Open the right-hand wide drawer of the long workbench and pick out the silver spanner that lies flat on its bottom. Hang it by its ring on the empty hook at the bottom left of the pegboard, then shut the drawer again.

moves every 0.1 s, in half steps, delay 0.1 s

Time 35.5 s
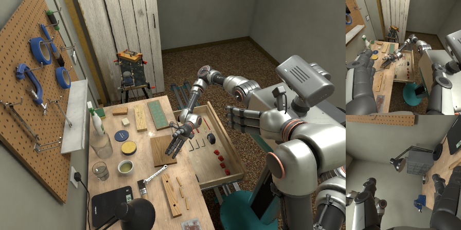C545 R490723418448485416478597497126t500426645i523602629m500574647r477602629e545707542 L554610361477543587596497527126t500576645i523426647m500426647r477426647e576661277

R487538475525494499500t500511500m500489500
R484548470535492499500t500511499m500490499
R482550470541490501500t500509499m500490499
R483546474543488499500t500507499m500489499
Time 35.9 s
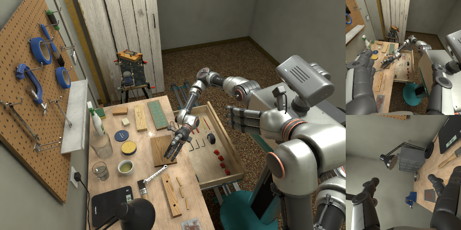C545 R488731413451500413477597512109t500436646i523602629m500563647r477602629e543710540 L554610361477543587596497527126t500576645i523426647m500426647r477426647e576661277

R482542478544486497500t500506500m500488500
R481538482543486499500t500506500m500487500
R481534486545488499500t500507500m500487495
R482530488545486499500t500508500m500488491
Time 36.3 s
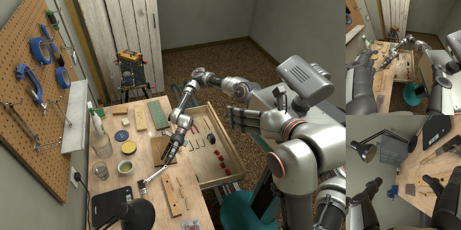C545 R484741408460528413475588540089t500443645i523602629m500549646r477602629e533705535 L554610361477543587596497527126t500576645i523426647m500426647r477426647e576661277

R484526490544484497500t500508500m500487485
R481526492542484497500t500509498m500489488
R481526494541484499500t500509495m500489492
R480526496543484499500t500510492m500490498
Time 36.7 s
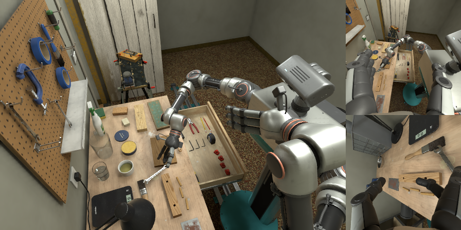C545 R480749406471559425469568566061t500452645i523602629m500531632r477602629e523707526 L554610361477543587596497527126t500576645i523426647m500426647r477426647e576661277

R478526497543484499500t500509489m500494499
R476528499541482499500t500512487m500495500
R475530501541480499500t500510491m500497500
R475532503541480499500t500509495
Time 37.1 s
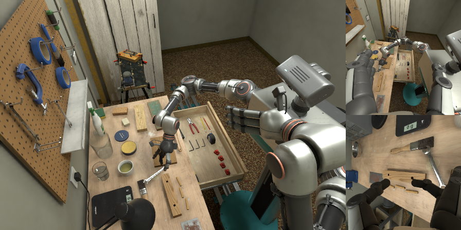C545 R475756405481580444459546579040t500466632i523602629m500523631r477602629e514709514 L554610361477543587596497527126t500576645i523426647m500426647r477426647e576661277

R472534504539480498500t500507498
R472538504540478496500t500506500m500499500
R471540504540478496500t500504500
R469544503535480497500t500506499i500499501m500493497r500499501
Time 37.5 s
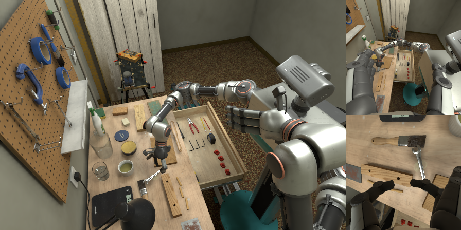C545 R470763407489593465447525581031t500473629i523602629m500522631r477602629e508709504 L554610361477543587596497527126t500576645i523426647m500426647r477426647e576661277

R471546502533480499500t500502500i500500499m500499500r500500499
R473542500529482498500t500502499i500499500m500495498r500499500
R477536501523488499500t500501500i500501499m500503501r500501499
R484530501516490499500i500504496
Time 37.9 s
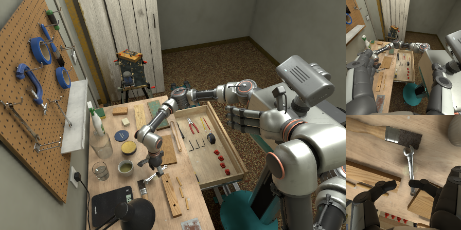C545 R463774408496599490435505575023t500477628i523599632m500518629r477599632e501710487 L554610361477543587596497527126t500576645i523426647m500426647r477426647e576661277

R487520501510492500500i500504496r500503498
Ri500504496r500504497
R500502500502500500500r500502498
R500500500
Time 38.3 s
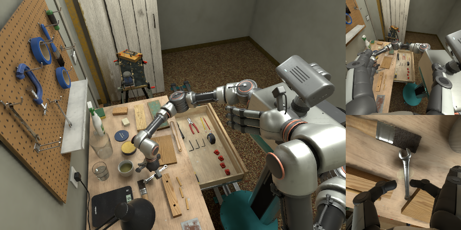C545 R461777408497600496431500573025t500478628i523600632m500520630r477601630e500710484 L554610361477543587596497527126t500576645i523426647m500426647r477426647e576661277

hold
Rt500500501r500502498
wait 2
R500516508
R501532515498502502500
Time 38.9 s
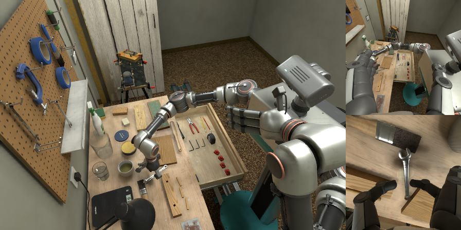C545 R461777408496600497431500573026t500478629i523600632m500521630r477601631e500710484 L554610361477543587596497527126t500576645i523426647m500426647r477426647e576661277

R503538515
R502538511
R501534506
R500526500
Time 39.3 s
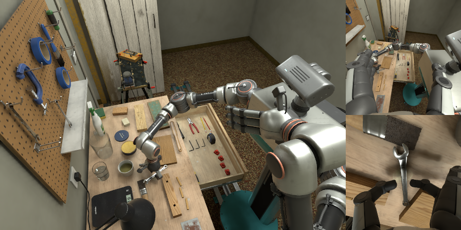C545 R461785411496600496432500573026t500478629i523600632m500521630r477601631e502713486 L554610361477543587596497527126t500576645i523426647m500426647r477426647e576661277

R500514498
hold
hold
Rt500503500i500503498m500498501r500502498
Rt500505500m500496501
